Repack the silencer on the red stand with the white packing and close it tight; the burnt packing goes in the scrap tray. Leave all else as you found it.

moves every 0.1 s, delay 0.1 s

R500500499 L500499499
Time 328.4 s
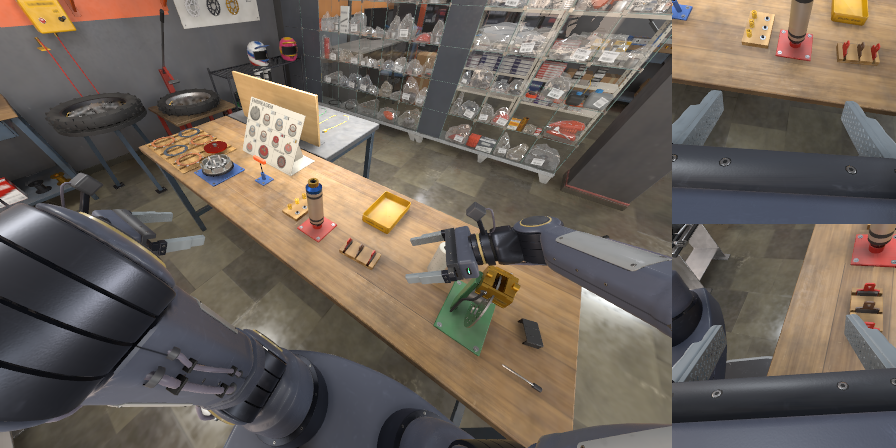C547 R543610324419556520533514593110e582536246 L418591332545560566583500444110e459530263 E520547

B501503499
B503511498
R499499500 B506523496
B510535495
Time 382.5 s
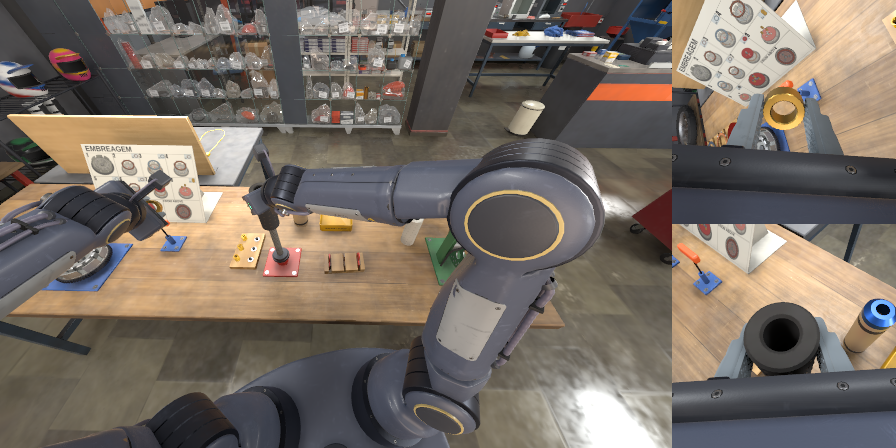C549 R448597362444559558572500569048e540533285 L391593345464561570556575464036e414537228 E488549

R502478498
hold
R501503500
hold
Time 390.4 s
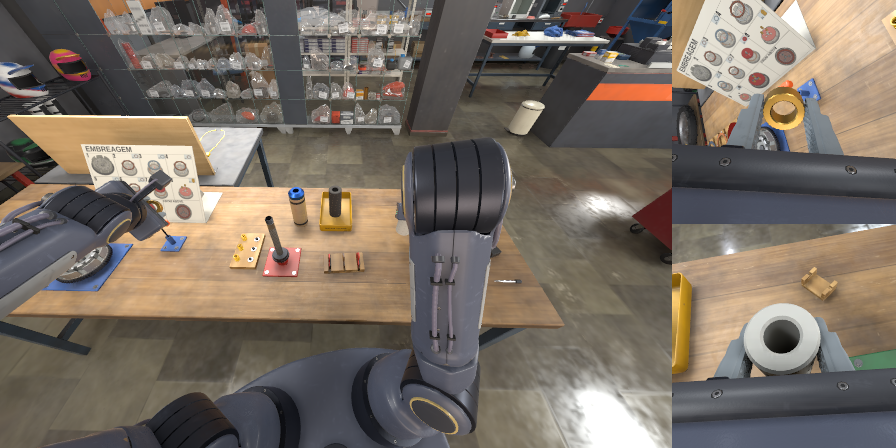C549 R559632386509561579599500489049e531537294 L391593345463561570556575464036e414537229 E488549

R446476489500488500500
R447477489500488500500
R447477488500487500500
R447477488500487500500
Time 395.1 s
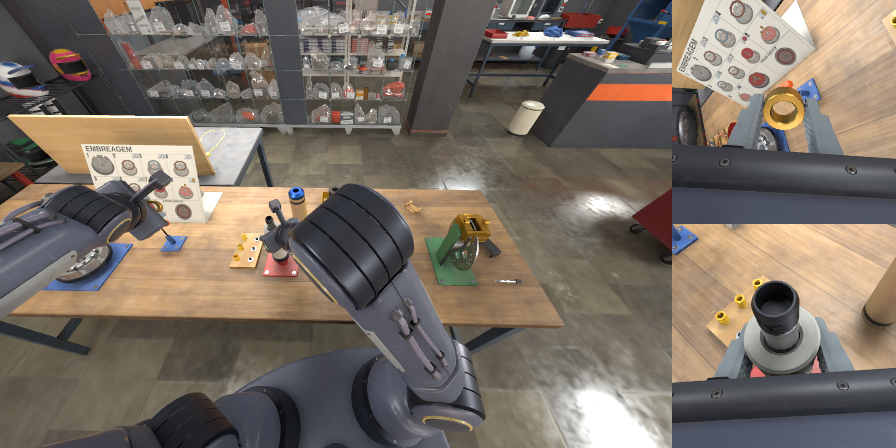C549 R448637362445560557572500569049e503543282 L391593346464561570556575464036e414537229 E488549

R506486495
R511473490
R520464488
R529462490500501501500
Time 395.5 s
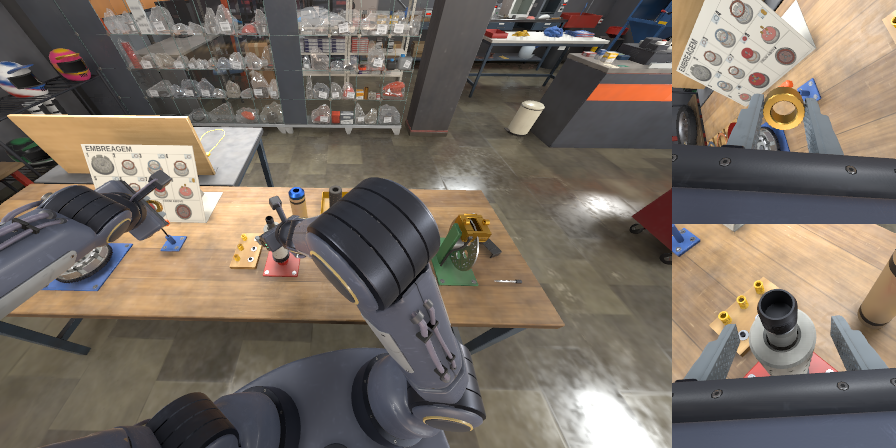C549 R450631360445561557572499569084e510539280 L391593346464561570556575464036e414537228 E488549

R541473499500503501500
R546487509501505501516
R540497523501506501500
R527502534502507501500
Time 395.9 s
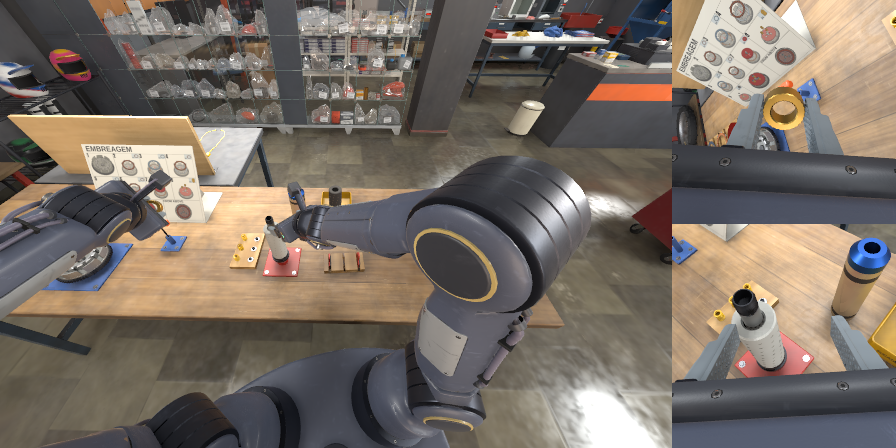C549 R465620360447560560575500567084e529532277 L391593346464561570556575464036e414537229 E488549

R511505545502508501500
R499507552502509501500
R493507554502509502500
R492507552502508502500
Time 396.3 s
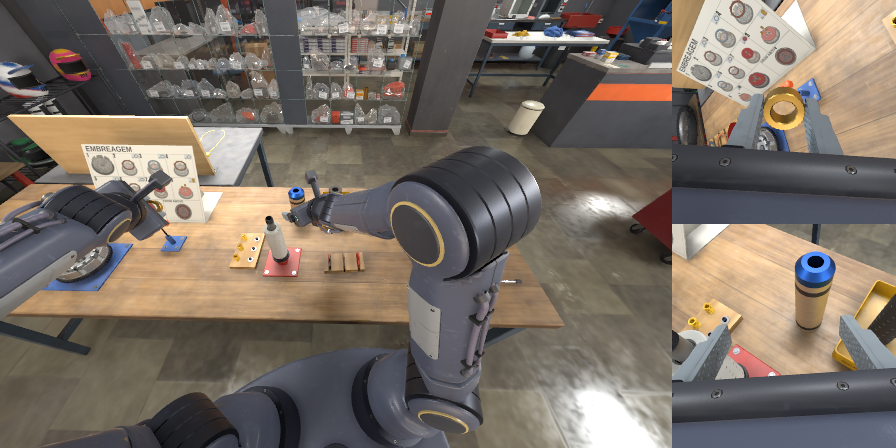C549 R471623381454557568582500557100e521537289 L391593346464561570556575464036e414537229 E488549

R494505543502507501500
R496503530502505501500
R497501516
hold
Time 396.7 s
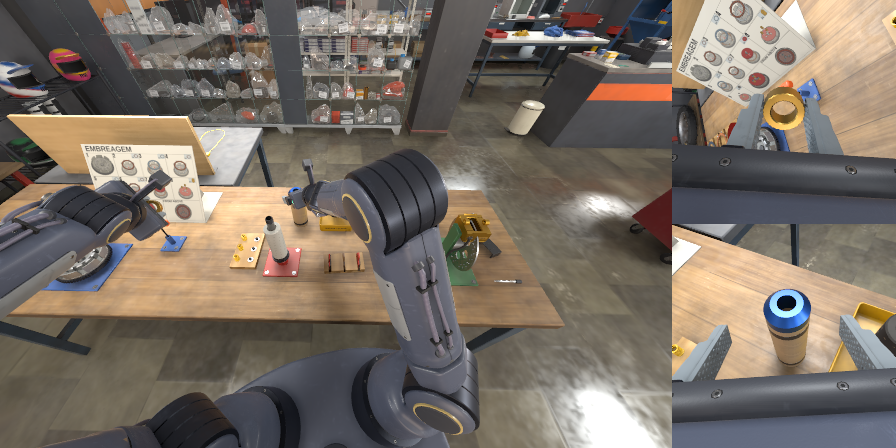C549 R469625396459555572587500549100e515543297 L391593345464561570556575464036e414537228 E488549

hold
hold
hold
R497509505500500500480
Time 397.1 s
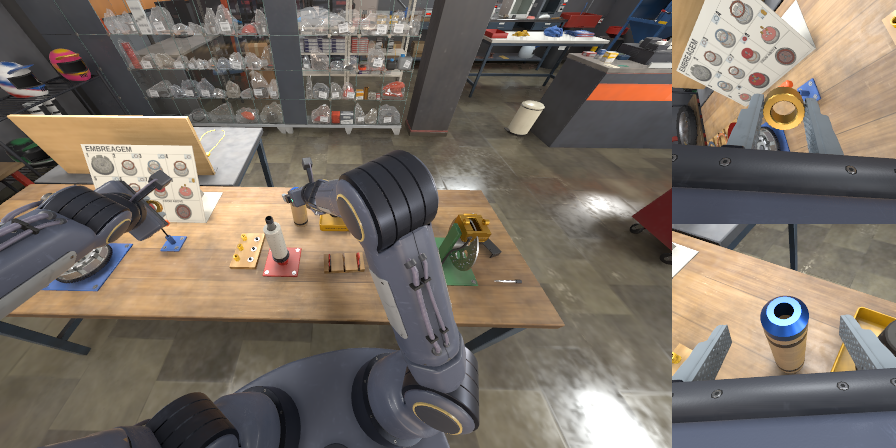C549 R469625398459555573587500549100e514543298 L391593345464561570556575464036e414537228 E488549

R494520512
R491530518
R490533520
R490529518
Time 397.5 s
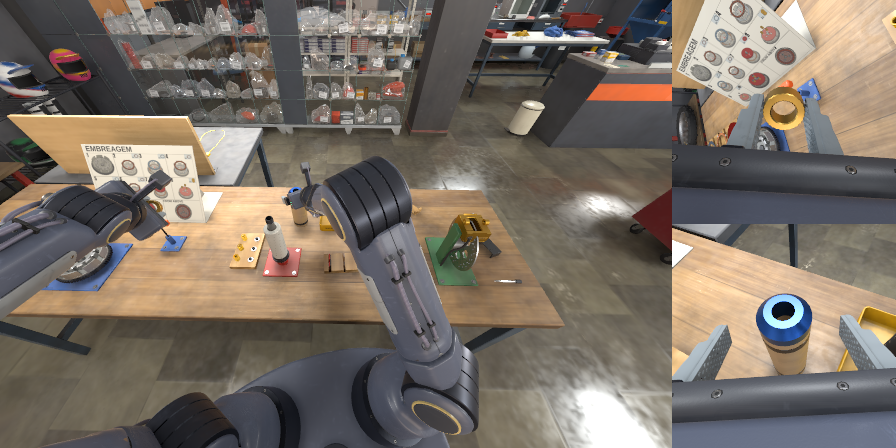C549 R466633402459555573587500549100e508549303 L391593345464561570556575464036e414537228 E488549

R492522515
R493517512
R495514510500500500460
R497508506500500500460
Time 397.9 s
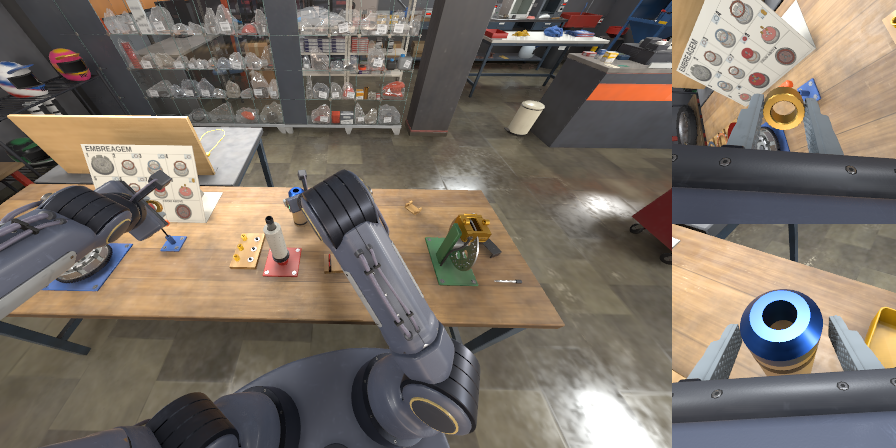C549 R461644410459555573587500549073e500560311 L391593345464561570556575464036e414537228 E488549

R499503502500500500460
R501500500500500500490
R501500500500500500490
R501500500500500500490
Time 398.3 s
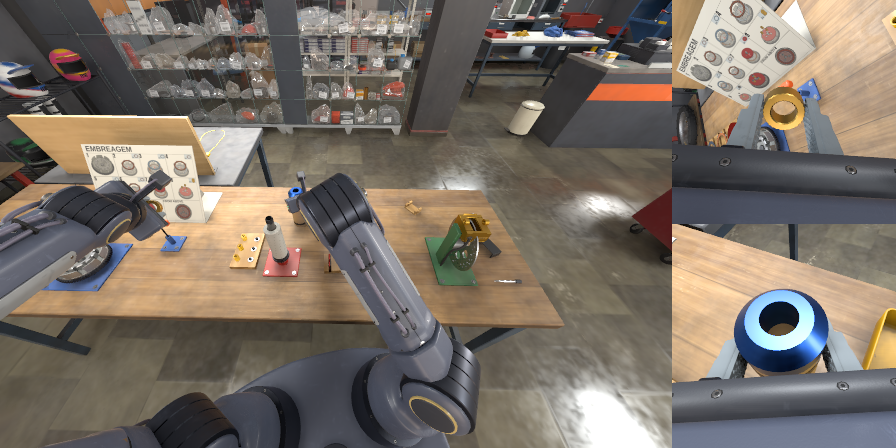C549 R461646411459555573587500549058e500561312 L391593345464561570556575464036e414537228 E488549

hold
hold
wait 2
R501485499
R500469497
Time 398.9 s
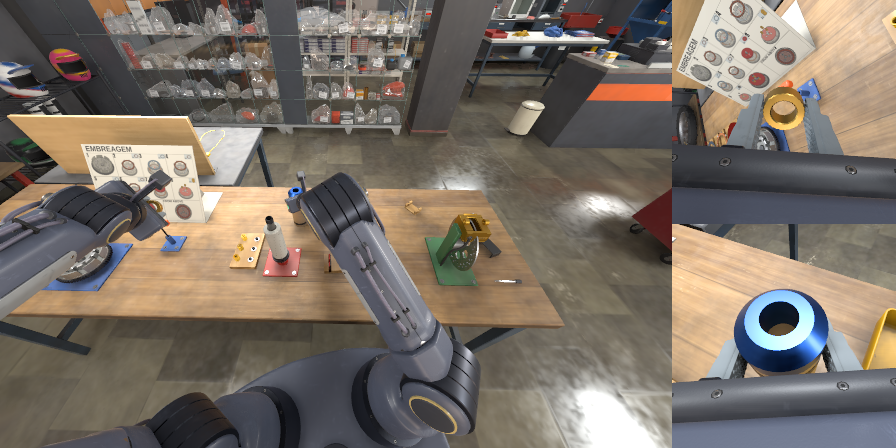C549 R461644411459556573587500549058e501560311 L391593345464561570556575464036e414537228 E488549

R498453491501499501500
R498446483501498501500
R496447476500496500500
R494450471500495500500
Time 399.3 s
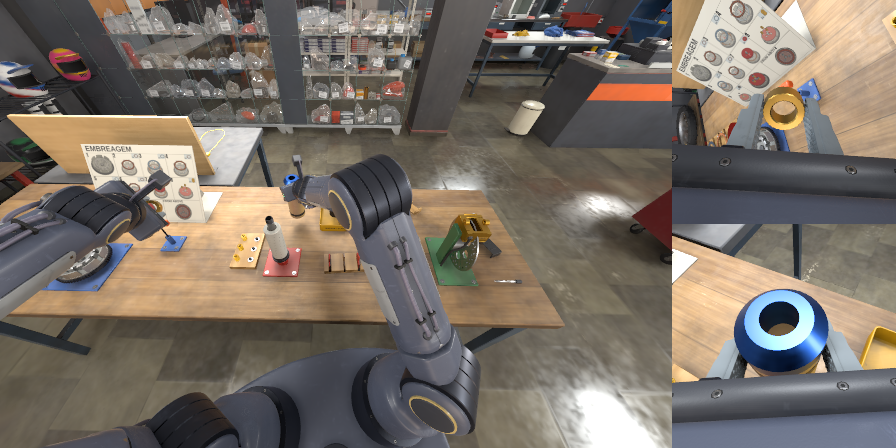C549 R460627407458555572586500551058e511551308 L391593345464561570556575464036e414537228 E488549

R493451467500495500500
R491454464500495500500
R492455465500495500500e534485484
R492454465500494500500e531488484
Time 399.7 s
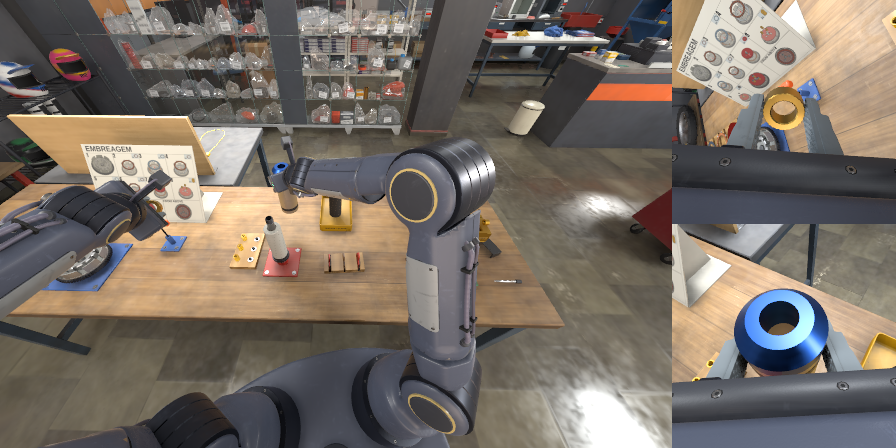C549 R456604391452555569582499557058e532539299 L391593345464561570556575464036e414537228 E488549

R491454464500494500500
R491456462500494501500
R489462457500494501500
R489472455499493500500
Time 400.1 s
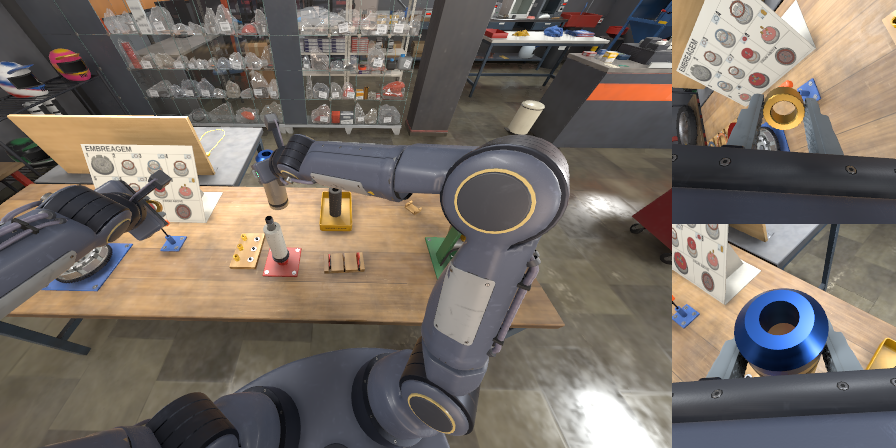C549 R452588378447555565577500563058e541535293 L391593345464561570556575464036e414537228 E488549

R490483458499494500500
R493493469500495500500
R496498483
hold
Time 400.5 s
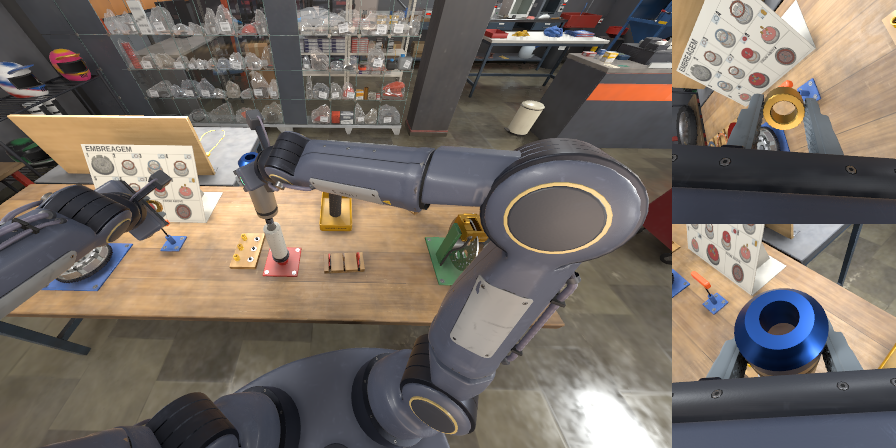C549 R448582362442555560572500569058e547533287 L391593346464561570556575464036e414537229 E488549

R501499499
hold
R501500499
R502509499
R502519499
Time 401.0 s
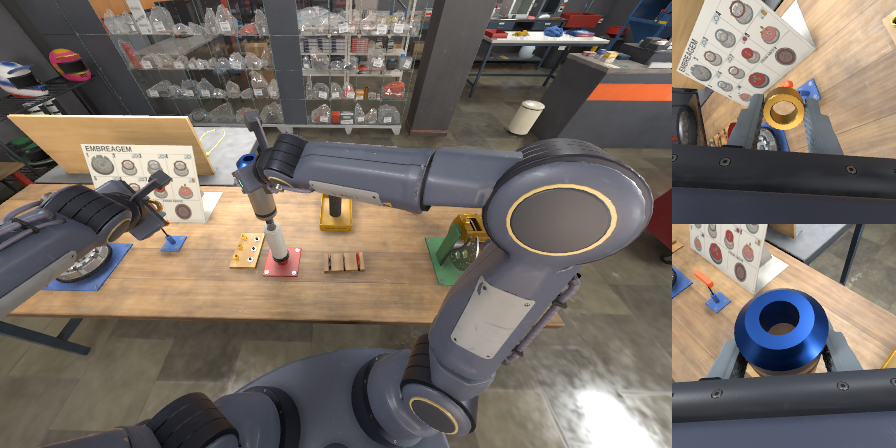C549 R448584362442555560572500569058e547533287 L391593346464561570556575464036e414537228 E488549

R501528499
R501530499
R501527498
R501521498
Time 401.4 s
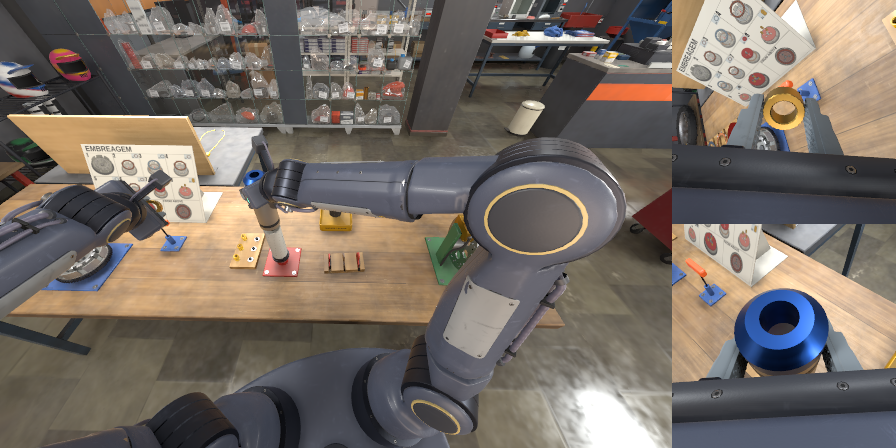C549 R448595362442555560572500569058e543533287 L391593345464561570556575464036e414537228 E488549

R501523499e480499493
R501529499e468499486
R501535499
R501538499499500500500e439507470
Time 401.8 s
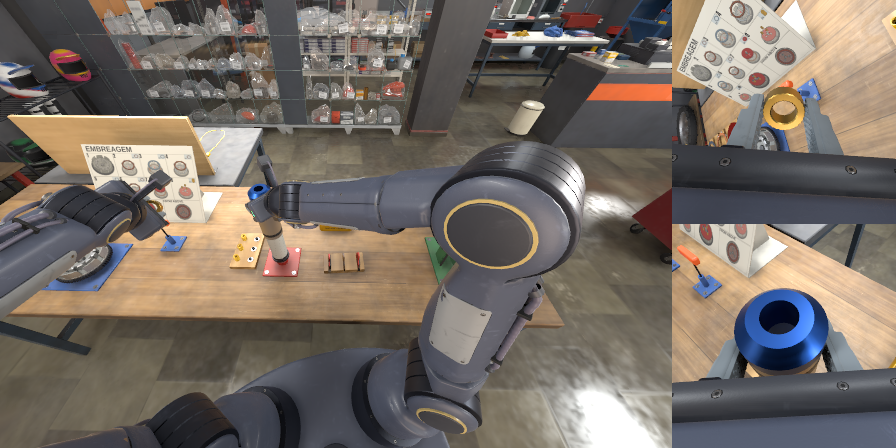C549 R448607362442555560572500570058e529533281 L391593346463561570556575464036e414537229 E488549

R501537499e438513473
R501534499e448516483
R501533499500500500500e455518490
R501530499e464518496
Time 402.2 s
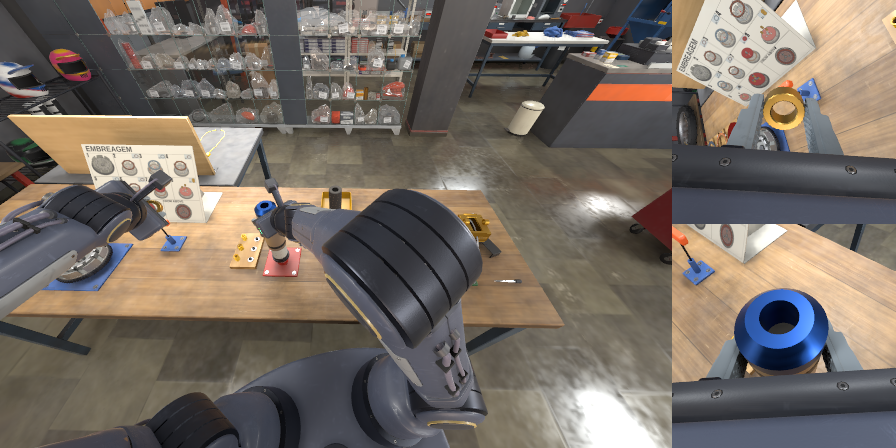C549 R448621362442555560572500570058e507539272 L391593346463561570556575464036e414537229 E488549

R501527499e470517499
R501523500e475515501
R501521500e479514502
R501517500e484512503
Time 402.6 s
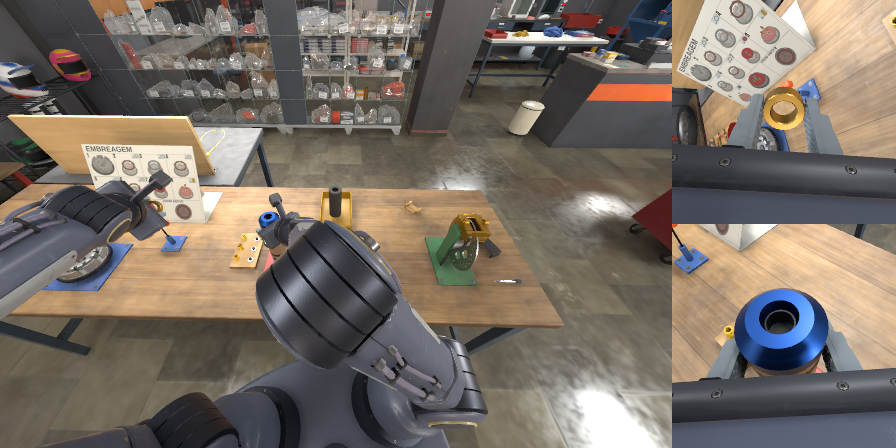C549 R448631362442555560572500570058e496545271 L391593346464561570556575464036e414537229 E488549

R501513500e489509502
Re494505502
hold
hold
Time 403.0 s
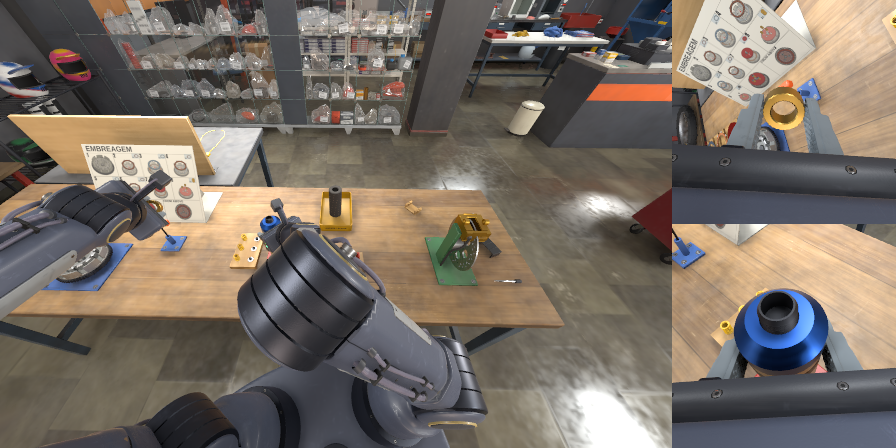C549 R448633362442555560572500570058e493547271 L391593346464561570556575464036e414537229 E488549

hold
R501502500500501500528 L512502502496498497500
R501501500 L525504505492496494500
R501500500 L535506508488495492500
R502497498 L541508508486495490500
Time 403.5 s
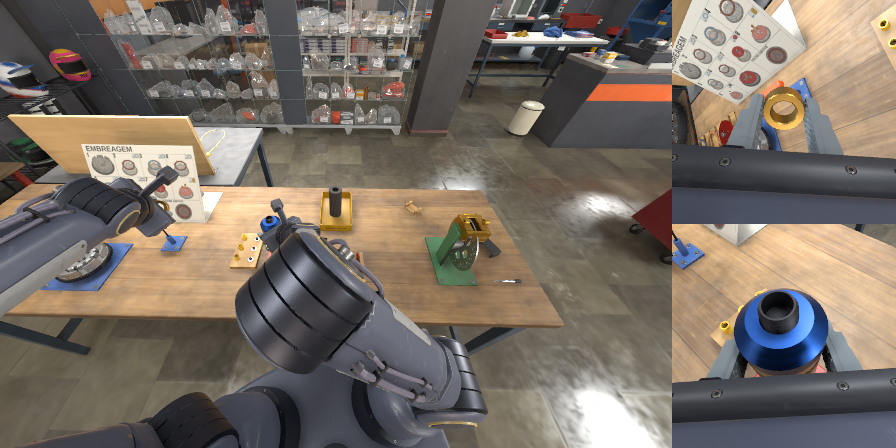C549 R448633362442555560572500569058e493547271 L398594347465569564562568461036e417535235 E488549

R510491491 L544508508485495489500
R520483482 L544507508485495489500
R530477475 L544507507485494489500
R538474473500501500500 L545508508485494489500
